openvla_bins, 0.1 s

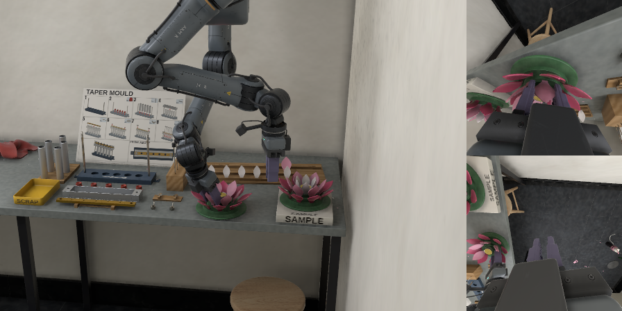R 107 56 1703, -1 94 35, 12 35 -93, 15. L -67 141 2010, 32 70 64, -75 -22 62, 37. Base. Camera 898, 1 -93 -36

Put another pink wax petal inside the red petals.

128 128 128 128 128 128 41 128 128 128 129 128 128 142 128 128 128
